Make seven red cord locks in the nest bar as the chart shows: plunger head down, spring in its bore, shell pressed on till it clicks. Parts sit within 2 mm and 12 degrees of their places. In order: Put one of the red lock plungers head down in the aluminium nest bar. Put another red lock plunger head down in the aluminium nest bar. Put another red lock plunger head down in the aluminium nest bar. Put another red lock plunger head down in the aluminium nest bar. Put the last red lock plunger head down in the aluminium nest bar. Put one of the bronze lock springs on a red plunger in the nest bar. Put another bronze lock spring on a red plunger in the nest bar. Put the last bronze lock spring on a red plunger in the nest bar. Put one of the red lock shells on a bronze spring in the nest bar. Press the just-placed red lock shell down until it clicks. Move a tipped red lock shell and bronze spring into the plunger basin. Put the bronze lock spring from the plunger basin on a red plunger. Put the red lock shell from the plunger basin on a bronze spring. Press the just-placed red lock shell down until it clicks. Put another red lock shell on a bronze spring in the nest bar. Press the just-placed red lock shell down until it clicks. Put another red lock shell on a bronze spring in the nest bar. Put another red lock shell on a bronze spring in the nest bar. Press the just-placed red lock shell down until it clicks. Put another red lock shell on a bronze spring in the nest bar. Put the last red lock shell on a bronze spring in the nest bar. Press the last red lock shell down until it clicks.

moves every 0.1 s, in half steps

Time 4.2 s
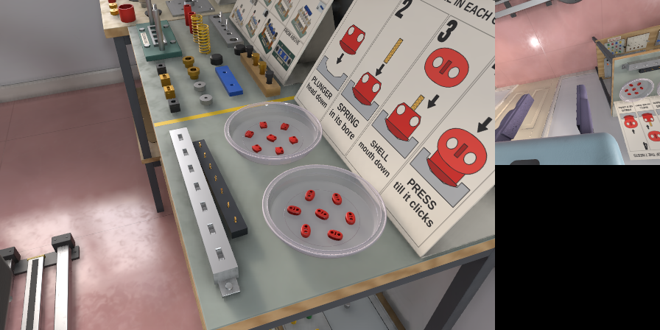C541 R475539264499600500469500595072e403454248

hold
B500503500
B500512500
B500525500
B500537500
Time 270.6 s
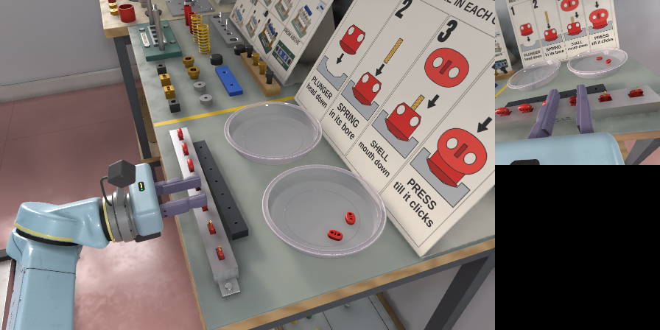C541 R485595351595500531531500405028e453586256

R500492500
R500484500499500501500
R504484499489500512500
R507488498481498520500
R513490498475498523500e518436498
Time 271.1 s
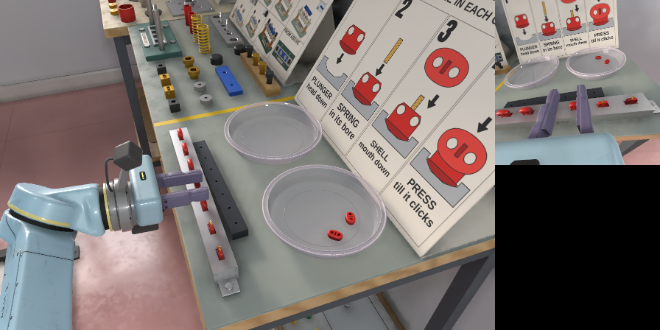C541 R486591351594512532532494406028e454581255

R518494498474498524500
R525496497474496527500
R530498492475496526500
R534498491475494526500
R538500492475492526500
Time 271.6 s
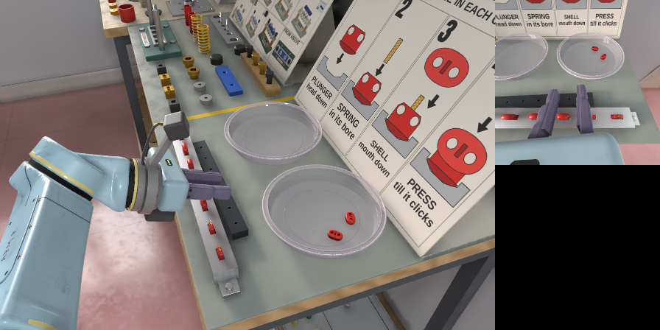C541 R494591349586542529540480411028e458558255

R541500492478492526500
R545502491476492527500
R545504491476492527500
R548504491478490526500e496434513
R549504489479488527500e497448517
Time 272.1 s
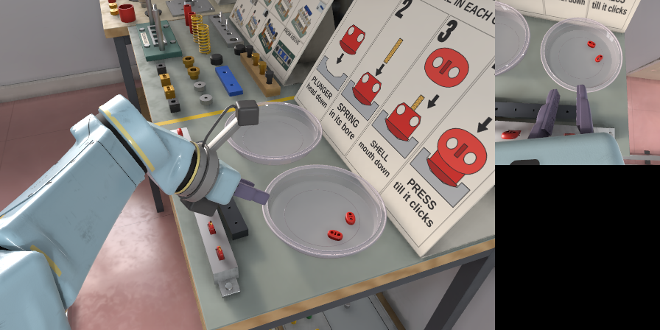C541 R506592347570567523553472420028e457536258

R549506489479488527500e500452523
R548506491479488527500e505458532
R549508489479486527500e508468535
R548508491481486526500e512482537
R545508491482486527500e516494541
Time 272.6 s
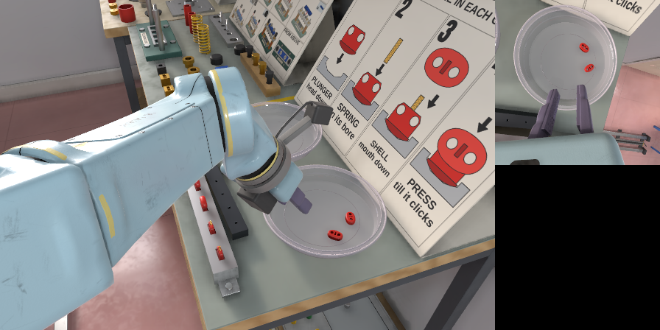C541 R520594344549586516569474433028e459526266

R544508492481484529500e519504544
R538508492482484527500e521514542
R535510492484484529500e522522543
R531512494486484529500
R525512497486484529500
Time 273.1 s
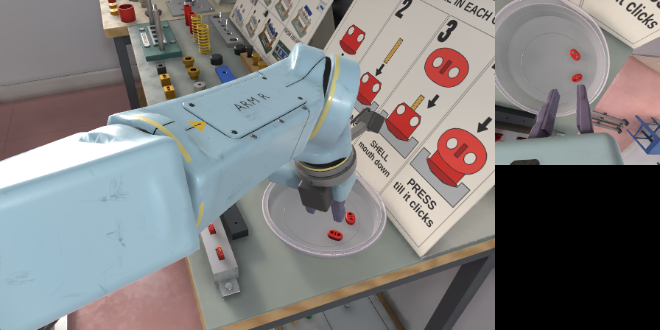C541 R530597342522597508584485447028e464531277

R520510497486484529500
R514510497488484530500
R508508497489486528500
R503508500492490517500
R501508501
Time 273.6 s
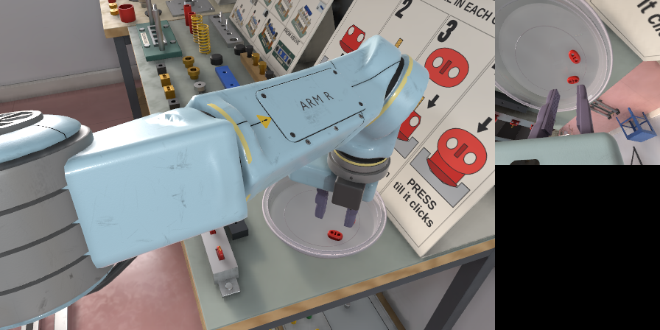C541 R532599342500600500591500459028e469536292

hold
hold
hold
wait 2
R501518499
R504536499
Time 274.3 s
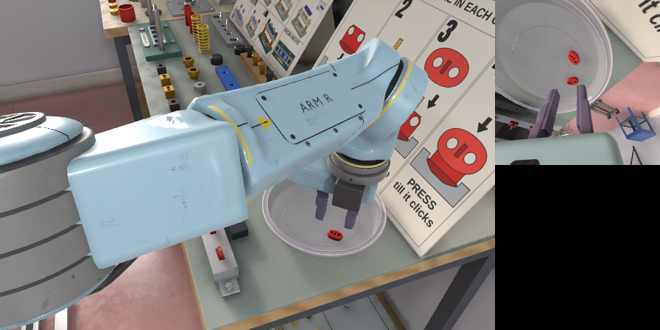C541 R532601341500600500591500459028e469538292

R504536499
R501524501
R500512500
R500508500
R500504500
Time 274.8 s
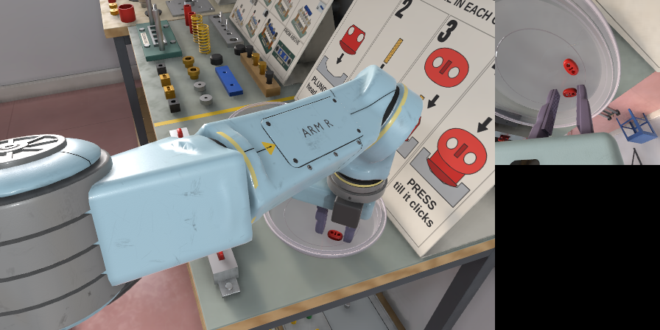C541 R533607341500600500591500459028e470541292

hold
hold
R500498500500500500491
hold
R500500500
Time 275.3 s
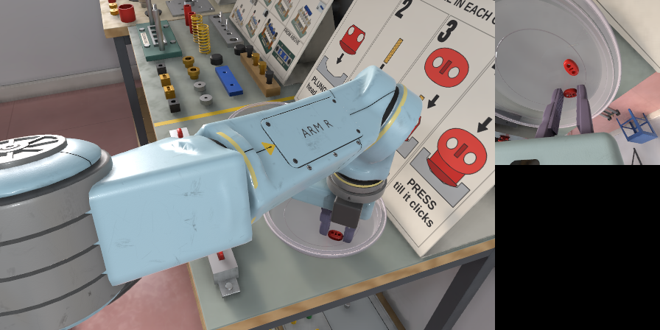C541 R533607341500600500591500459021e470541293

hold
R500500500500500500496
hold
hold
hold
R500492500
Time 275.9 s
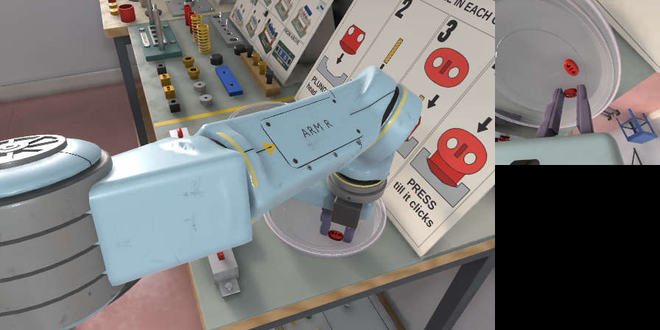C541 R533607341500600500591500459021e470541293

R500486500501502499500
R497482500504508487500e492488468
R494484500509512476500e488478446
R489482497512516470500e481466437
R483482497514516471500e478462440
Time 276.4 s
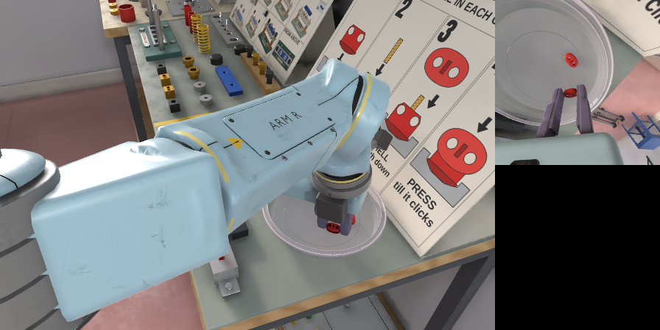C541 R531602341518598506585487449021e467536283

R477482498514516471500e476466441
R472482498515516470500
R467484499516516471500
R465486499518514473500
R463486498518514473500e474478455
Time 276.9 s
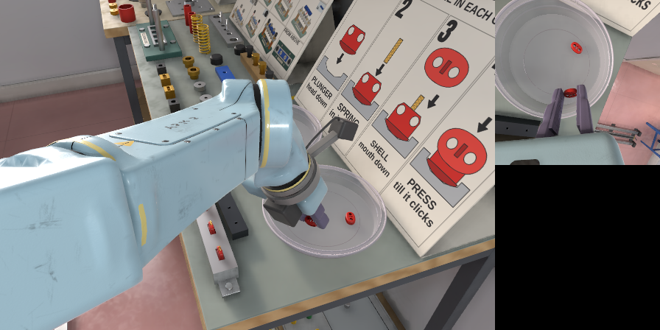C541 R523598341545588515571475435021e460526269

R459486496518514473500e477488458
R456486496519514474500e479500458
R455488498519514474500e484514456
R456490496521512473500
R456490499521512473500
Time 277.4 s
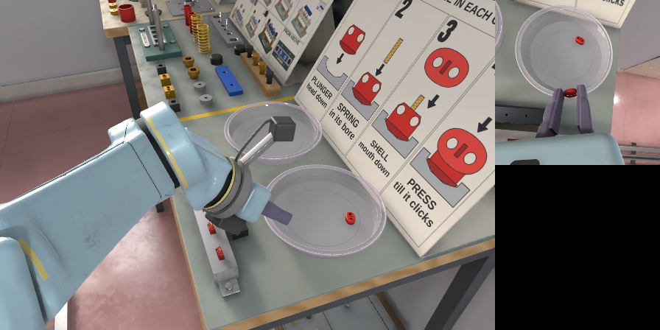C541 R511594340567570523556472422021e455528257

R455490498522512474500
R456492499524512473500
R457494495524510473500e491580461
R460496498524510473500e492590465
R463496498525508474500e491594478
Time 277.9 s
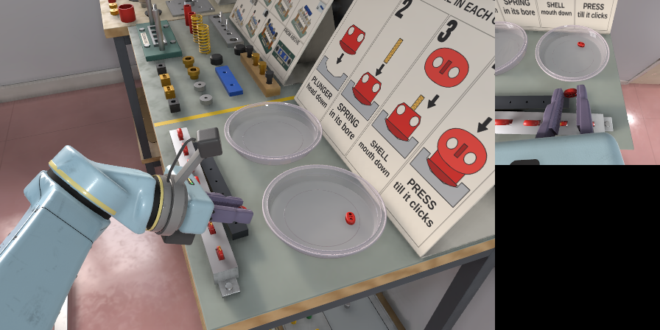C541 R499592340584546529542479411021e453546247

R463498498525508474500
R466502498525508474500
R470504499525506474500
R477504498525504474500
R482508499524504476500
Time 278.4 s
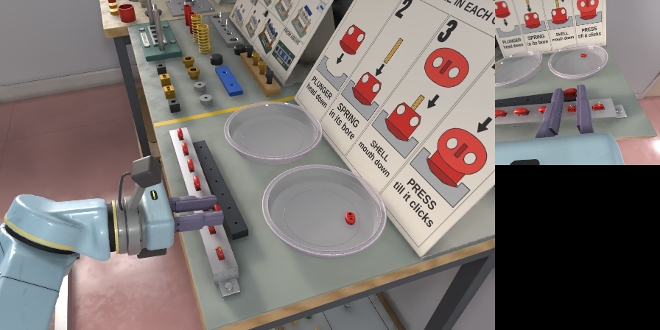C541 R491591339593517532533493406021e448571243

R487510499525504474500
R492510500524502476500e486554500
R494512500512500484500e500514503
R496512501e507494504
R497506500
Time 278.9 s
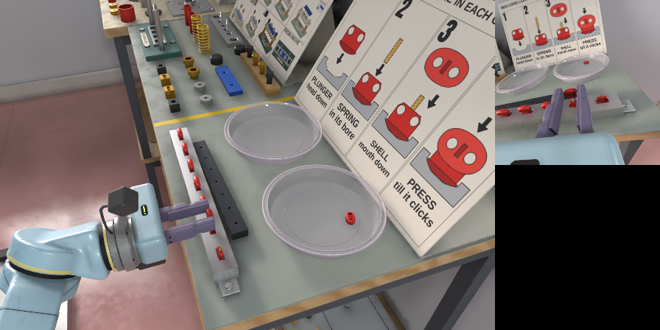C541 R488594339595499532532501405021e445582243

hold
hold
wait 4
R500506500
R500510500501500499500
R500510500
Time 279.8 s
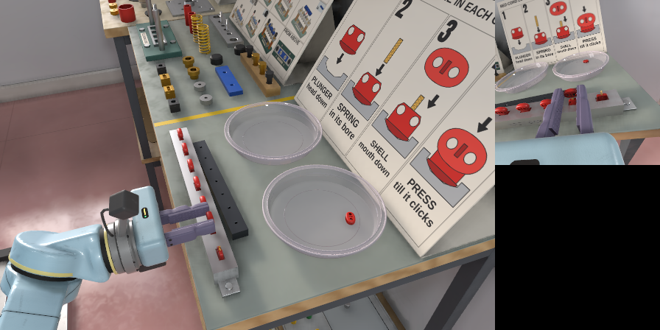C541 R488595339595499531531501405021e445583243

R500510500
R500508500
hold
R500502500
hold
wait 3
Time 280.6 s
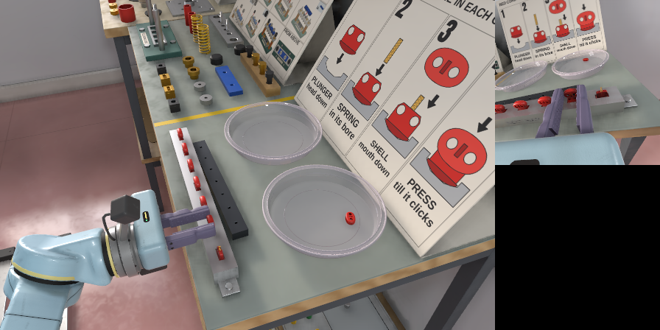C541 R488597339595499531531501405021e444584243

R500500500500500500510
hold
hold
hold
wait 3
R500500497
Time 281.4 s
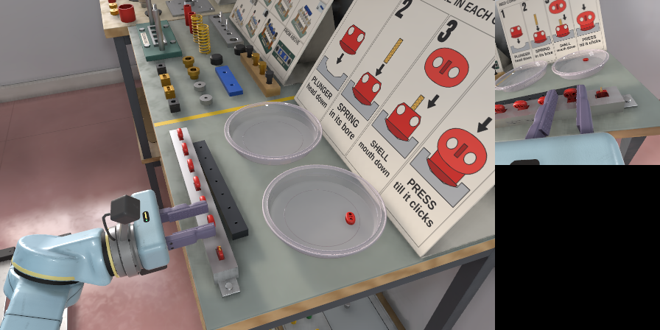C541 R488597339595499531531501405031e444584243

R500498497
R501492499500500500497
R501488499
R500486500
R500488503
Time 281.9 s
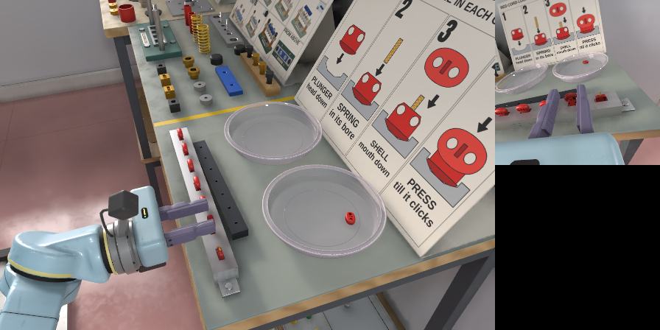C541 R489594339595499531531501405028e444583243

R499494510499500501500
R499498510
hold
hold
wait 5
R500500500500500500485
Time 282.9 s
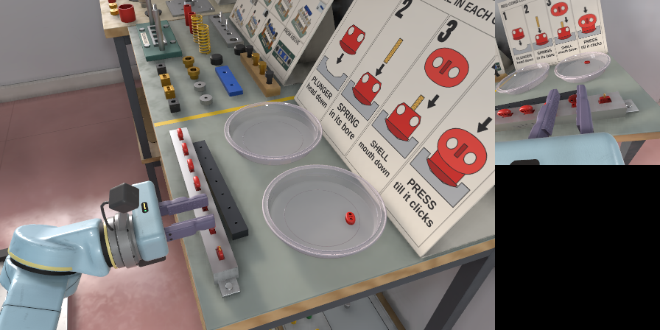C541 R488593340595500531531501405028e445583244

hold
hold
hold
hold
R500500500500498500500
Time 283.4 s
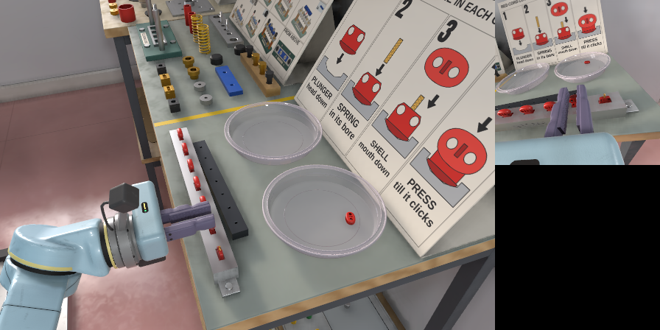C541 R488594340595500532532501405013e445583244

R500502500
R500504500
R501506501
hold
R500504500
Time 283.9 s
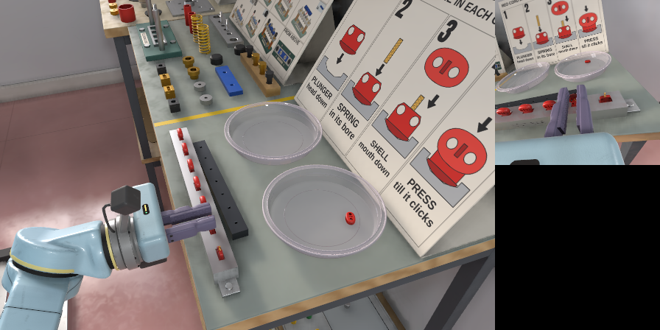C541 R489594340595500532532501405013e445583244

R500506500
R500506500
hold
hold
hold
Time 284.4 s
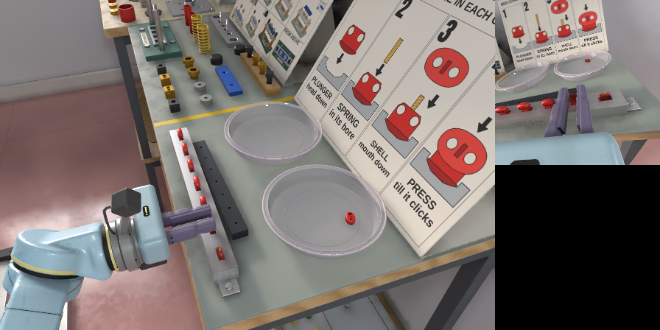C541 R489595340595500532532501405013e445584244

R500498500
R500494500
R500494500500500500507
hold
hold
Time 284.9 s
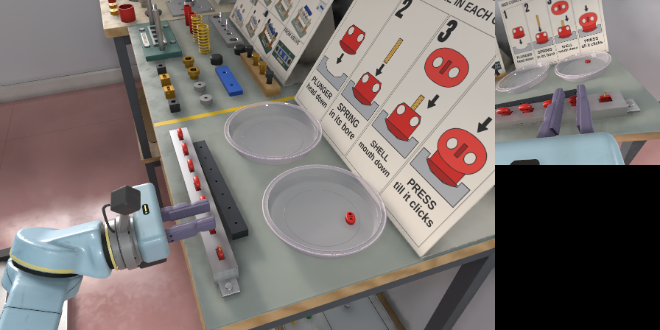C541 R489594340595500532532501405020e445583244

hold
hold
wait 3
R500500500500500500493
hold
hold
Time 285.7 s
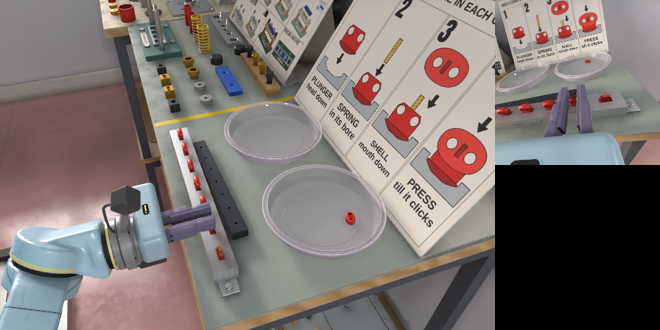C541 R489594340595500532532501405013e445583244

hold
R500502500
R500504500e503494500
R500506500
R500506500
hold
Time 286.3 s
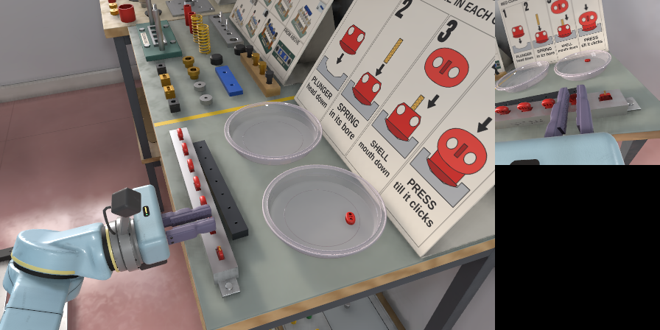C541 R489595340595500532532501405013e446583244

R500502500
hold
hold
R500498500
R500494500
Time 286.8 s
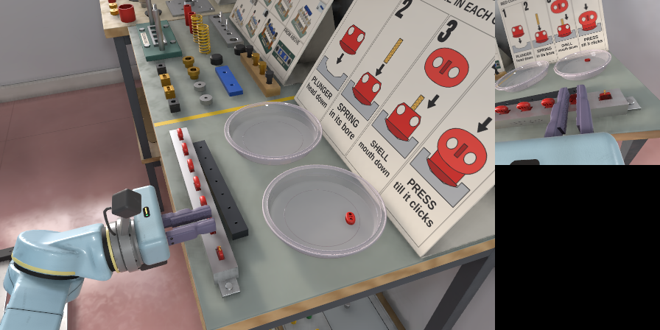C541 R489596340595500532532501405013e445583244

R500492500500500500515
hold
hold
hold
hold
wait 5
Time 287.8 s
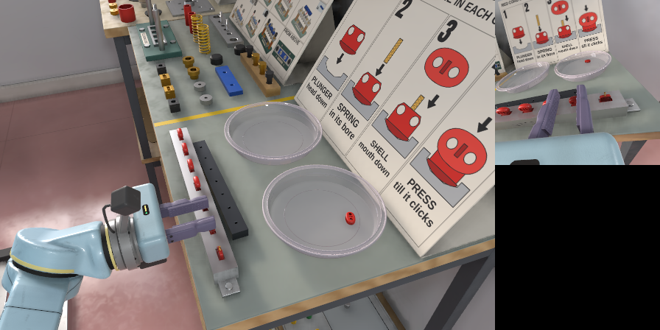C541 R489595340595500532532501405028e446583244

R500492500
R500484500500500503500
R504482501499500516500
R510486501496500530500
R517490503496502535500
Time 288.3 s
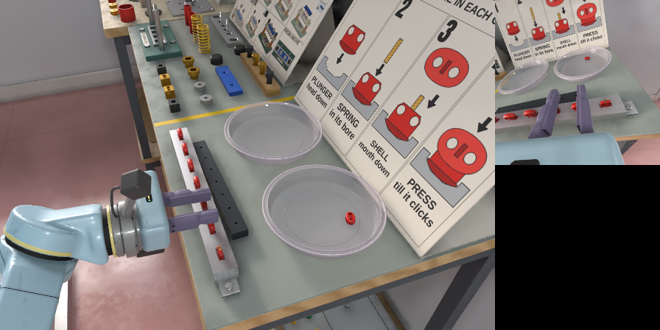C541 R490591341594514532532504405028e447578244

R525494502496502535500e520438508
R535496504496502538500
R540498505496504538500
R545500508495504537500
R550502506495504537500
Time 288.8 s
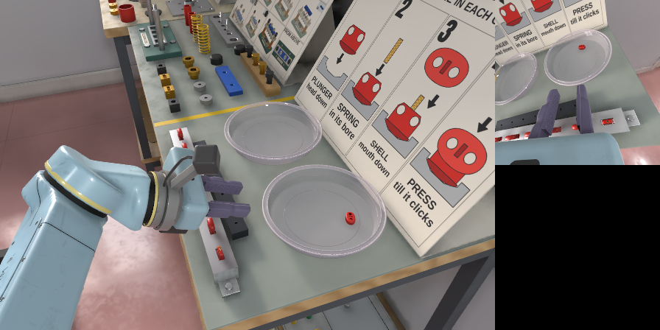C541 R501591342584546528526510404028e453559247

R554502508495506537500
R557504508495506537500e519440535
R558506509495506537500e519448538
R560508507495506537500e519452541
R558508506494506535500e521458548
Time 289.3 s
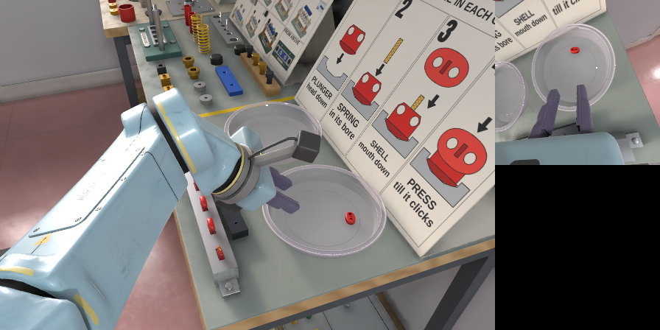C541 R516593344565573520517513402028e458543257

R558508506494508535500e524474553
R557508508494508535500
R550512506494508535500
R545512505492508534500
R541510506492508534500e524504567
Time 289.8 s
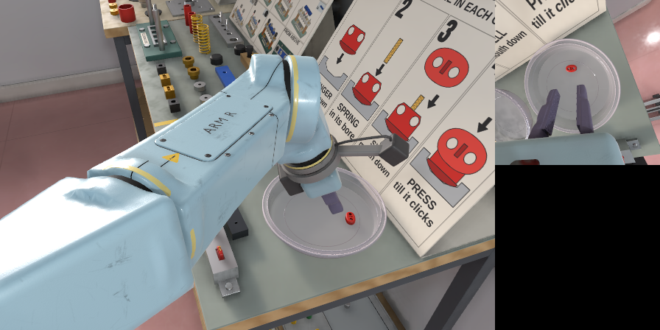C541 R531596346538592511505509401028e464538273

R535510506491510536500e522508575
R528510505489510534500e521510579
R520510502488508533500
R513510501489508531500
R504510501495506520500
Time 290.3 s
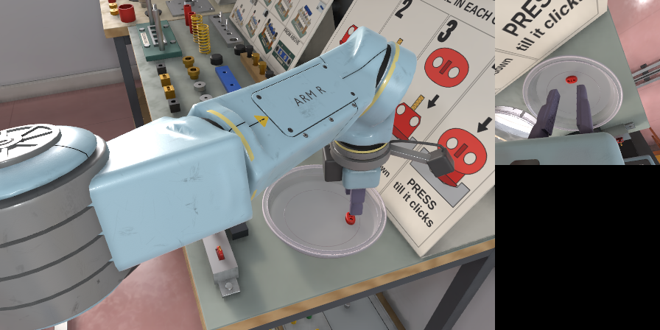C541 R537598347509600500496500400028e470541294

R501508501
hold
R500502500
hold
hold
hold
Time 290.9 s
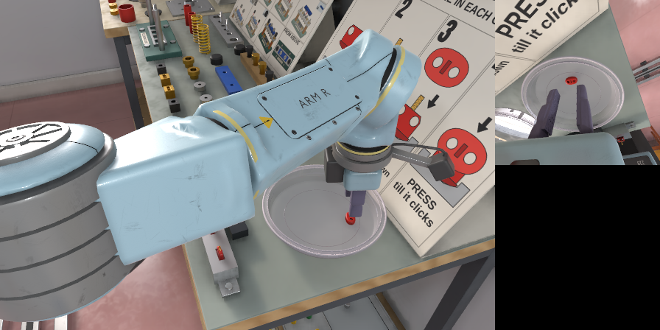C541 R537599347508600500495500400028e470541296

R503518500500500497500
R506534500500500494500
R504534499
R500524500
R500514500
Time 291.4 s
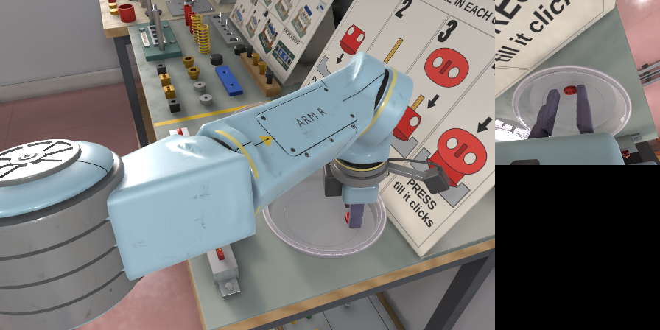C541 R537606347510599500495500400028e471545295

R500508500
hold
hold
R500500500500500500491
hold
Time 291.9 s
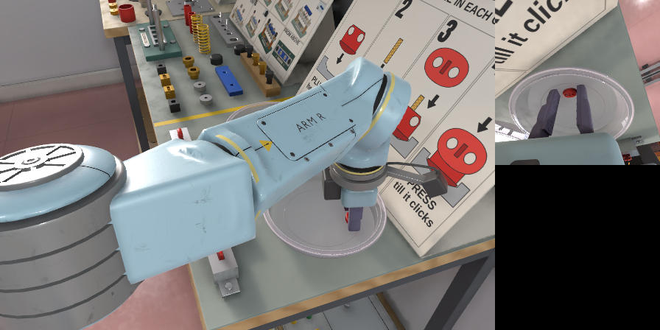C541 R537607347510599500495500400025e471545295

hold
hold
R500500500500500500496
hold
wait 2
R500492500
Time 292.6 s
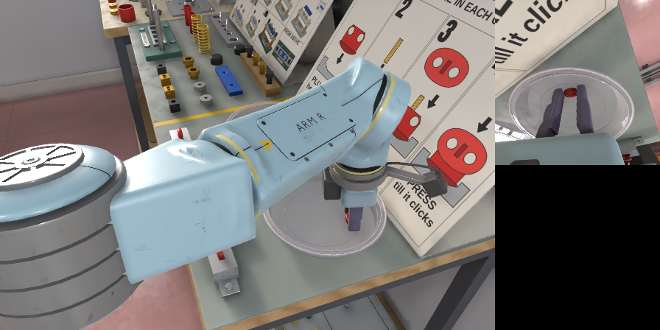C541 R537607347510599500495500400021e471545295

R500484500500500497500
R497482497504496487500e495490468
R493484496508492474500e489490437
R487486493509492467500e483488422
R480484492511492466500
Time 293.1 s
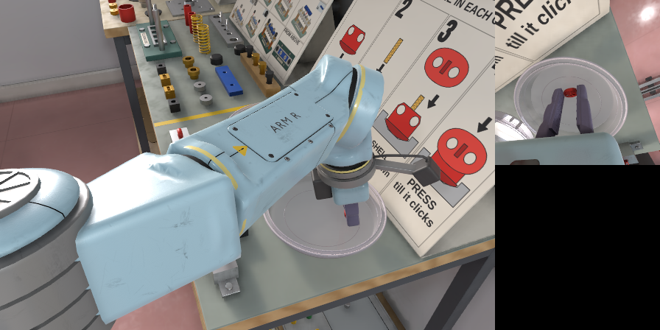C541 R536603346526596505500505400021e468542284

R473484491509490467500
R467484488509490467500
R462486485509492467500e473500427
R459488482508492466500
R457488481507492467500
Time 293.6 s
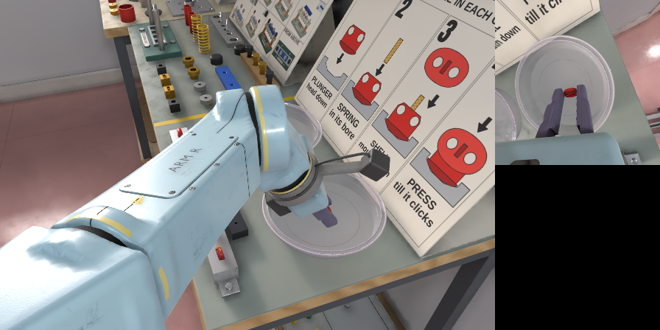C541 R527598342554583516511512401021e461540264

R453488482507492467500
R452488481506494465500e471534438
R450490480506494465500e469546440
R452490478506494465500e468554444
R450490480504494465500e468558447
